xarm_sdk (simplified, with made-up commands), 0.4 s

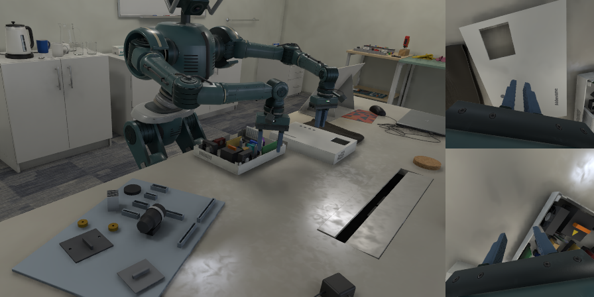R 495 -32 93, 0 0 -100, -79 -61 -1, 55. L 509 332 104, 1 1 -100, -44 -90 -1, 16. Base. Camera 1093 -1048 578, -57 72 -40, 76 64 7
right.set_servo_cartesian([495.1, -32.4, 93.0, -179.7, 0.0, -52.3])
right.set_gripper_position(426)
left.set_servo_cartesian([508.7, 332.3, 103.7, -179.5, -0.3, -26.0])
left.set_gripper_position(122)
base.move(0.0, 0.0, 0.0)

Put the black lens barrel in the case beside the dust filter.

right.set_servo_cartesian([538.8, -137.7, 92.7, -179.8, 0.1, -55.9])
right.set_gripper_position(445)
left.set_servo_cartesian([508.9, 332.3, 103.7, -179.5, -0.3, -26.0])
base.move(0.0, -0.1, 0.0)
